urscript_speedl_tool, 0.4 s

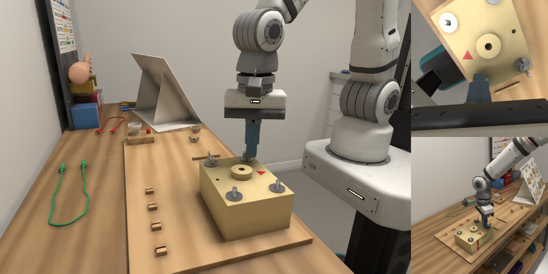R 92 213 491, 0 100 1, -99 0 11, 0. Camera 328, 0 35 94, 100 0 0

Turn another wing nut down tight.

speedl(in_tool([-0.050, 0.060, 0.002, 0.00, 0.00, -0.34]), a=5)
rq_move(255)
